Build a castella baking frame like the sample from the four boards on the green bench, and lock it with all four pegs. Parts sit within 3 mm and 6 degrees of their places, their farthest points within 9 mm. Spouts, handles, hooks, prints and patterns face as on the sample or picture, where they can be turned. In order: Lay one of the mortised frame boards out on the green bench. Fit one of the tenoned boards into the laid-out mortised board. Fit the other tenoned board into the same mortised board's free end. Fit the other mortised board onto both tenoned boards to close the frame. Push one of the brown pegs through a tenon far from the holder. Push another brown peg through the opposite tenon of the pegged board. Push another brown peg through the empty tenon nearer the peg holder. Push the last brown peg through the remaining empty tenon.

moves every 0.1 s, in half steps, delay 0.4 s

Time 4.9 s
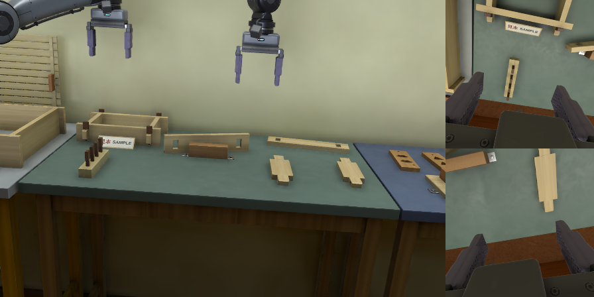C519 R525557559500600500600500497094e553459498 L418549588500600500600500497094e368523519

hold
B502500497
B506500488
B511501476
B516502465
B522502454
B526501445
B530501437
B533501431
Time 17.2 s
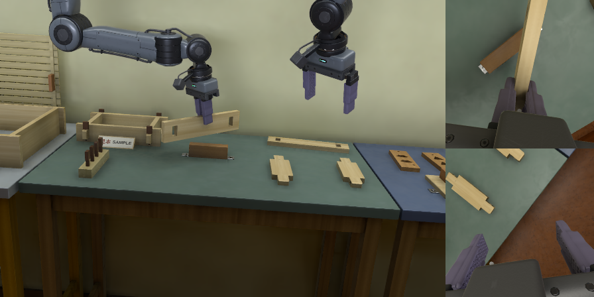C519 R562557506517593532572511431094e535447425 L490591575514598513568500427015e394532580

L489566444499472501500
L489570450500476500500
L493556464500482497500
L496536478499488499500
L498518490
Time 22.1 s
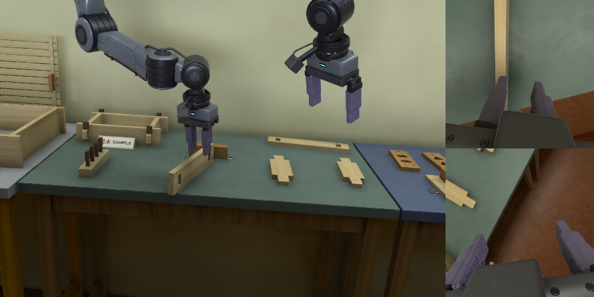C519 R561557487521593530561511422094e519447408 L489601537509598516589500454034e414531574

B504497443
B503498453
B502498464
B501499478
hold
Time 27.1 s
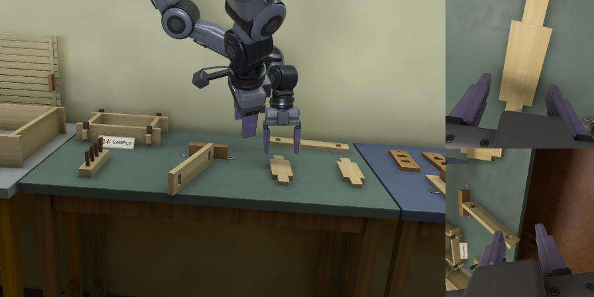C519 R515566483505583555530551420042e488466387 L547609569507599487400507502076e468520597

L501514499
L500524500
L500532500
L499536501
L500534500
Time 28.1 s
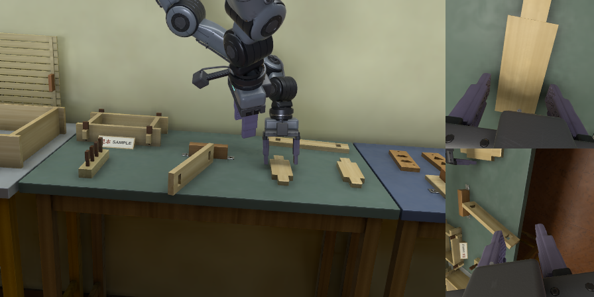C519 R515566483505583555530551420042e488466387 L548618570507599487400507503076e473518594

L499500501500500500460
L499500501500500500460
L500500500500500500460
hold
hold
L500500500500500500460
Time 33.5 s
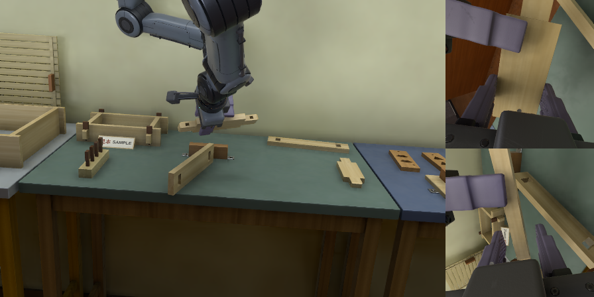C519 R490580533484562577526578443042e499501414 L505580540516574435479567571058e430523622

hold
hold
hold
hold
R500500500499500499500 L500500500500500500517
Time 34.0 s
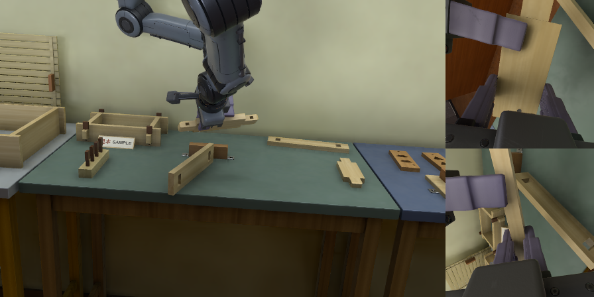C519 R490580534484562577526578443015e499501413 L505580540516574434479568571058e430523623

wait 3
R500500500
hold
L499496504
L498488511
L494476519501498501500
R497500500 L488462522502494504500
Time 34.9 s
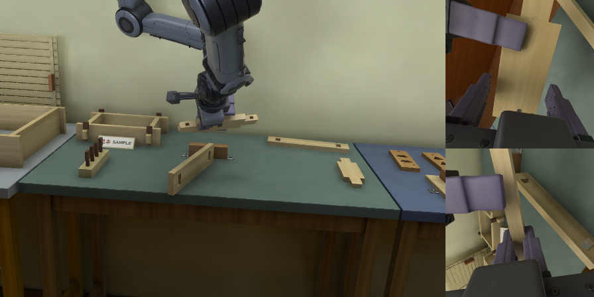C519 R490580533485562577527577442015e499501414 L505580540516574434479568571075e430523623

R489502500494504500500 L484454518505490510500
R476506502487508502500 L481450509506486517500
R462508503482514502500e495514509 L480450498507482520500
R449512502475518501500 L475458488509478522500e529492507
R441514503472522501500 L472474483510476525500e540488510
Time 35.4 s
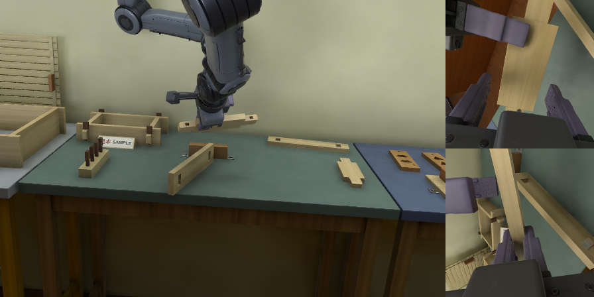C519 R490580533485563576526577442015e499501413 L503574544516575436475566571075e428521626

R438512506469522501500 L475496486510476525500e540490507
R436512504469522501500 L474524484510476525500e534494501
R438512503469522501500 L472546483510476525500e527498497
R438512500469522501500 L472560483510476525500e515508484
R439512501469522501500 L474564484510476525500
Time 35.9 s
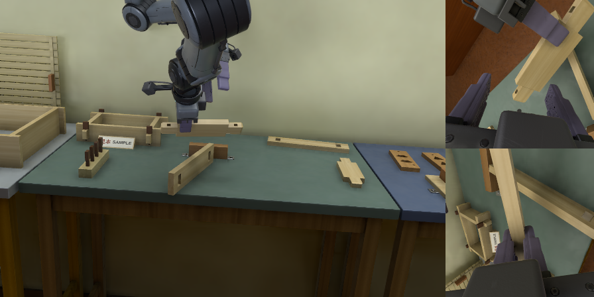C519 R479583534494576565516565426015e496506417 L497564542513582444452555569075e434518629

R436512501469524501500 L472564483511476524500
R436514501469524501500 L472564483511476524500
R436518501469522501500 L472564483510476525500
R436528501469522501500 L472564483510476525500
R439534501470522503500 L474562484509476522500
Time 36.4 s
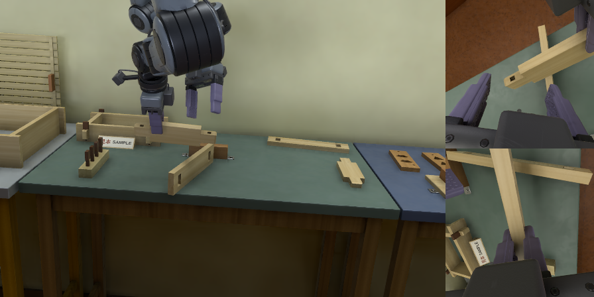C519 R460587535504593537495537407015e488518429 L489578538503589455424532557075e439519626

R443538500473520503500 L475556486509478519500
R455536499477514501500 L481544488508484515500
R469526501486510501500 L488528492506490511500
R483514501492506500500 L494516497503494506500
R493506499 L497506497500496503500
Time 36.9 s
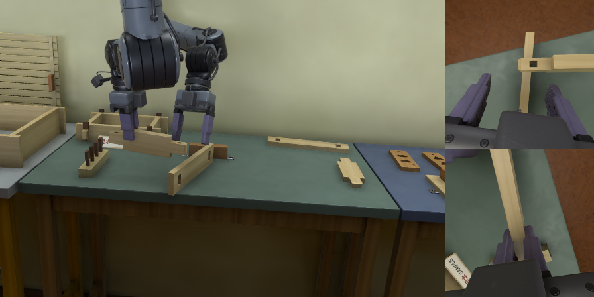C519 R442594535507599508474509404015e470529444 L482595533492592462409508540075e439525616

hold
L501500499500500500500
hold
R500502500 L500502500500500500460
R500508500 L500506500500500500460
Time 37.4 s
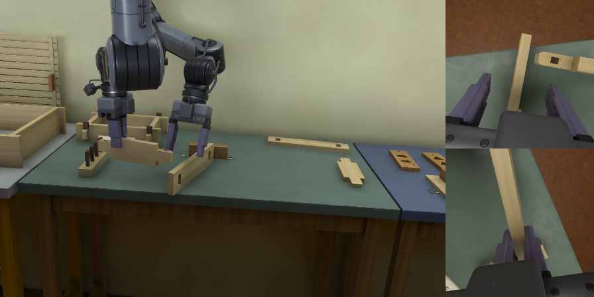C519 R436599535507600497468499405015e463532452 L479601531488593465405500533075e439527611

R501514501 L498514496500500500460
R500522500 L497520492
R500530500 L497526489
R500536500 L497532489500500500467
R500538500 L497530489
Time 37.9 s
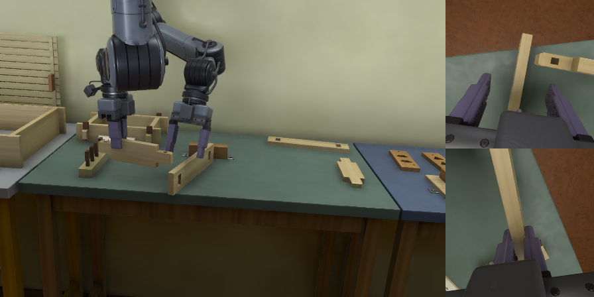C519 R436600535507600497468500405015e463532452 L479602531487593465405500532075e439527611

R500534500 L495524490
R500524500 L497516492
R500516500 L498510496
R500510500 L501504499
hold
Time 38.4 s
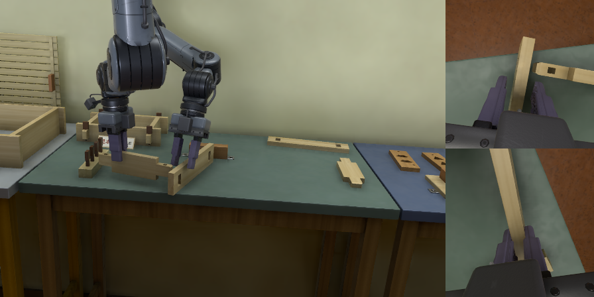C519 R436610535507600497468499405015e463532454 L478610528487593465405499533035e439528608

hold
hold
L500500500500500500466
hold
hold
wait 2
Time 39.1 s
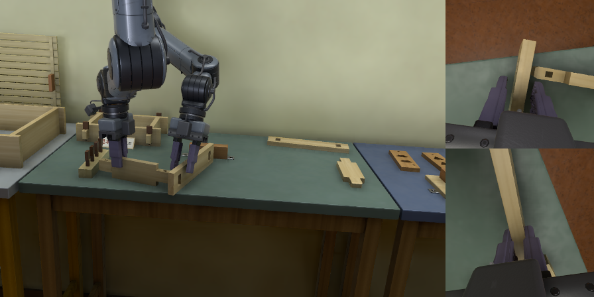C519 R436613535507600497468500405015e463532455 L478611527487593465405499533034e439528607

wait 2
R504500498
R507502498
R508502497
R513500495
R521500492
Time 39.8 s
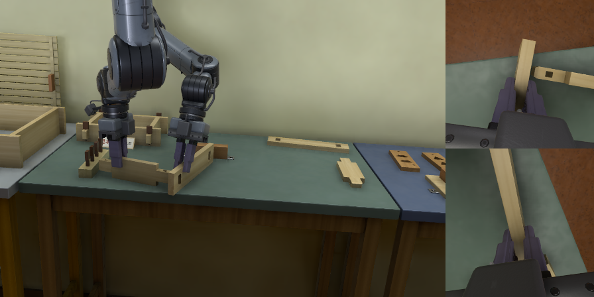C519 R436613535507600497468500405015e463532455 L478612527487593465405500533015e439528607

R524500492
R524500492
R522500493
R520500493
R514500497
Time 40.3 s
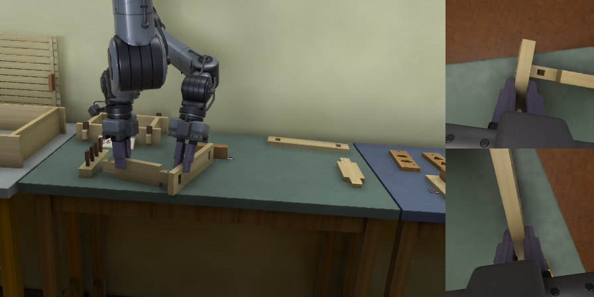C519 R439613534507600497468500405015e463532453 L478612527487593465405500533015e439528607

hold
hold
R500500500
hold
R503500500
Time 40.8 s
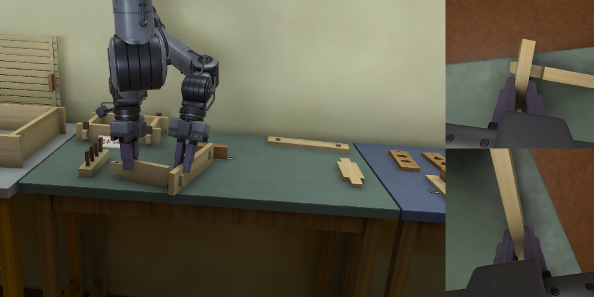C519 R445613532507600497467500405015e464531450 L478612527488593465405500532015e439528607

R507500498
R515500495 L497500500
R521502492e514496494 L496500502501502501500
R521502492500500497500 L492500503502502504500
R520506493498500496500 L490500505503504506500
R513506495497500494500 L485500505
R513506495 L483502504502504507500
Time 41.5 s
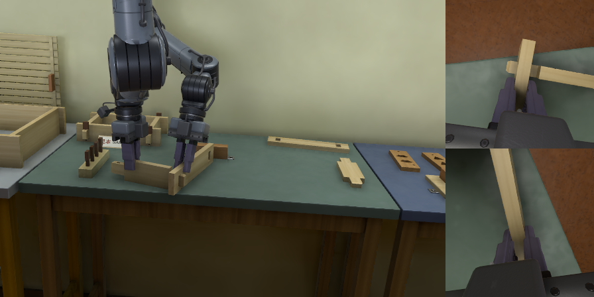C519 R446613532507600497468500405015e464531450 L478612527488593465405500532015e438528608

R511506497 L486502503502504507500
R508504497499502499500 L487502502502504504500
R506504497 L492502500500502503500
R504502498500500500500 L496502502500502500500
L497502500
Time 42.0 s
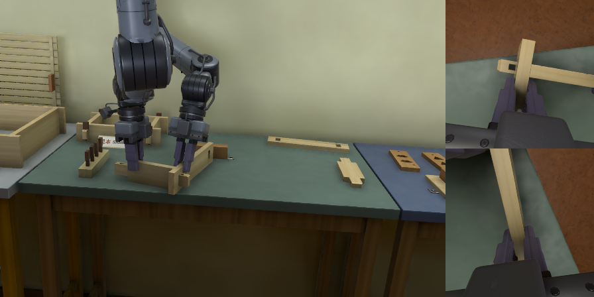C519 R448613531508600497468500405015e466531449 L478611527487593465405499533015e439528607

R501502499
L497500500
hold
hold
R503502500500500500519 L497500500501500501519
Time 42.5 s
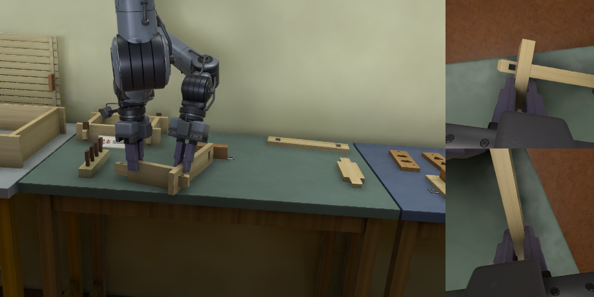C519 R448613531507600497468500405015e466531449 L478611527487593465406499533015e439528607

hold
hold
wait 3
R497496500 L501496501
R497488500 L502490504
R497480500 L503482508
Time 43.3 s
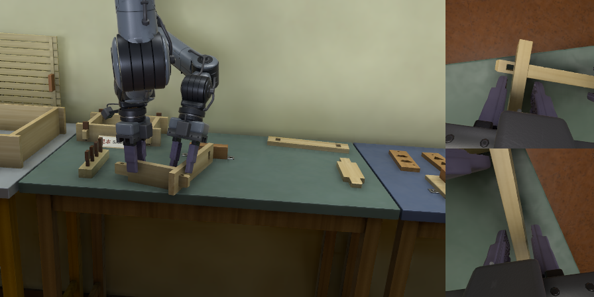C519 R449613531507600497467500406034e466531449 L477611527487593465406499533034e439528607

R496470502 L503474511
R489462498 L505468513
R480456495 L505466513
R473456494 L506468511
R471462496 L505476510
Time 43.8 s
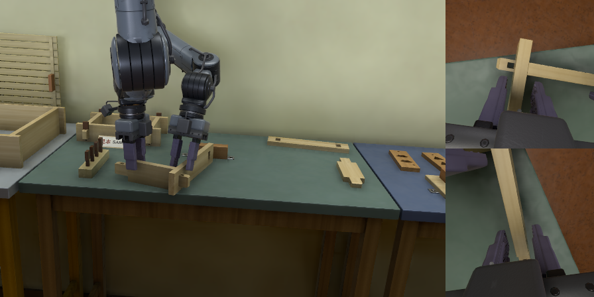C519 R448611531507600498467500405034e466531448 L478609528487593465406499533034e439528608

R474472495 L502484507
R477482495
R483490495 L500498500
hold
hold
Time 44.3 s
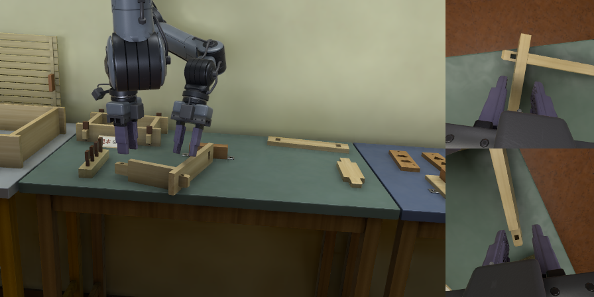C519 R443601530507600498468500405034e464530446 L479601531487593465406499533034e439527611

hold
R499500501
B500500501
B500500506
B500500515
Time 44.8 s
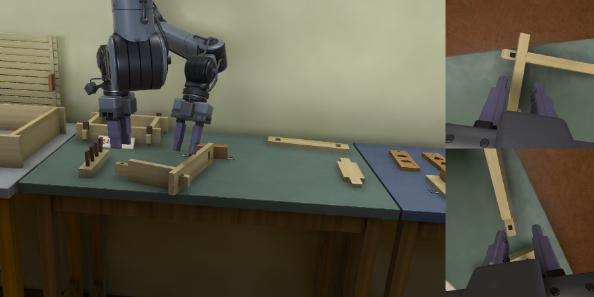C519 R439597529507600497468500405034e465530446 L479600532487593466406499533034e440526611

B500500526
B500500537
B500500547
B500500556
B500500563
